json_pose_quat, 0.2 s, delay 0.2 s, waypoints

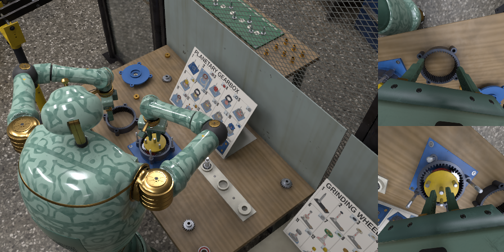R 412 -27 103, 1 0 -100, -24 97 0, 23. L 465 223 100, 0 1 -100, 79 61 0, 80. Base. Camera -438 -581 1511, 55 25 -80, 42 -91 0
{"right": {"position": [0.412, -0.027, 0.103], "rotation": [0.003, -0.121, 0.993, -0.001], "gripper": 0.023}, "left": {"position": [0.465, 0.223, 0.100], "rotation": [0.002, -0.443, -0.896, -0.002], "gripper": 0.080}, "base": [0.000, 0.000, 0.000]}

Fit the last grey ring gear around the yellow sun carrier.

{"right": {"position": [0.415, -0.047, 0.143], "rotation": [0.001, -0.116, 0.993, -0.002], "gripper": 0.038}, "left": {"position": [0.487, 0.197, 0.073], "rotation": [0.001, -0.443, -0.896, -0.003]}}
